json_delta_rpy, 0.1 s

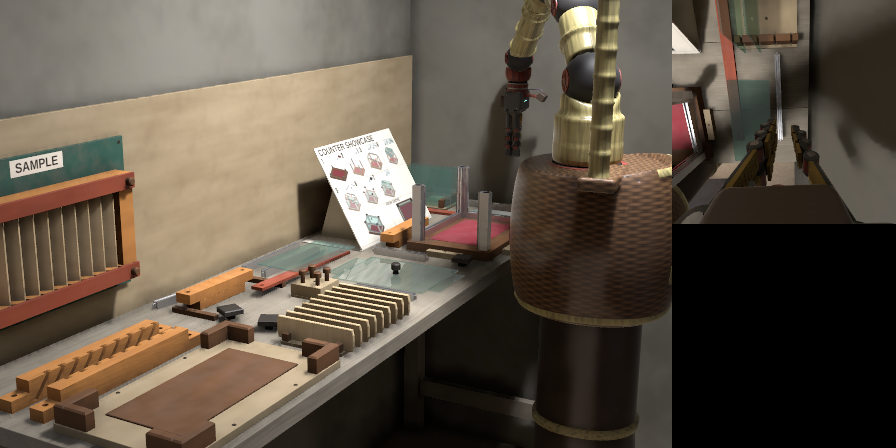R 369 -652 1043, 1 0 -100, -9 -100 0, 23. Base. Camera -363 2242 1556, 41 -88 -25, -91 -42 -1

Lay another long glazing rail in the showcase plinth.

{"arm": {"position": {"x": -4.4, "y": 2.8, "z": -20.7}}}
